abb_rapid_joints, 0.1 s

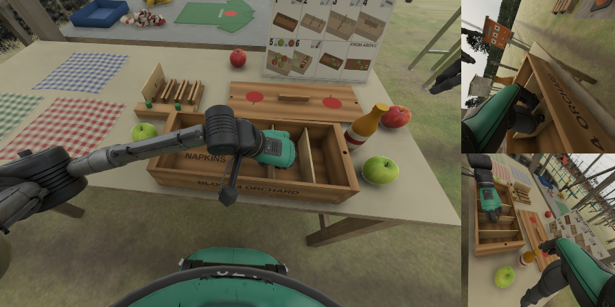R joints 77 109 -53 117 122 -69 -31, 378 -385 255, 1 0 -100, 75 66 1, 96, tips 15 -12 123, 21 106 124, 4 106 125, -13 107 122, -28 104 102. L joints 57 30 -71 124 46 -62 -17, 373 -89 58, 39 -8 -92, 8 100 -5, 0, tips 15 -40 123, 23 -53 125, 6 -53 125, -10 -42 56, -22 -41 51. Torso joints 233. Base. Head 3 49. Camera 135 4 451, 55 3 -83, 5 -100 -1
T_ROB_R: MoveAbsJ [77.0,108.6,-52.6,117.2,122.2,-69.4,-30.6], vmax, fine, tool0;
T_ROB_R: g_MoveTo 96.0;
T_ROB_R: Set_thumb [14.9,-12.0,123.1];
T_ROB_R: Set_index [21.1,105.6,124.2];
T_ROB_R: Set_middle [4.0,106.3,125.3];
T_ROB_R: Set_ring [-12.5,106.7,121.6];
T_ROB_R: Set_little [-28.1,104.4,102.2];
T_ROB_L: MoveAbsJ [57.1,30.4,-70.5,124.5,46.4,-61.8,-16.9], vmax, fine, tool0;
T_ROB_L: g_MoveTo 0.0;
T_ROB_L: Set_thumb [15.0,-39.8,123.3];
T_ROB_L: Set_index [23.5,-52.7,124.8];
T_ROB_L: Set_middle [6.2,-52.9,125.1];
T_ROB_L: Set_ring [-9.8,-42.5,55.9];
T_ROB_L: Set_little [-21.9,-41.4,50.6];
Set_torso [233.0];
Set_base [0.0,0.0,0.0];
Set_head [2.9,48.6];

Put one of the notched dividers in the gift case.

T_ROB_R: MoveAbsJ [77.0,108.6,-52.6,117.1,122.2,-69.4,-30.6], vmax, fine, tool0;
T_ROB_L: MoveAbsJ [57.0,30.4,-70.6,124.3,46.3,-61.6,-17.0], vmax, fine, tool0;
T_ROB_L: g_MoveTo 0.6;
T_ROB_L: Set_thumb [15.0,-38.8,123.3];
T_ROB_L: Set_index [24.5,-52.7,124.8];
T_ROB_L: Set_middle [6.2,-53.9,125.1];
T_ROB_L: Set_ring [-10.0,-41.9,56.3];
T_ROB_L: Set_little [-21.2,-40.6,51.4];
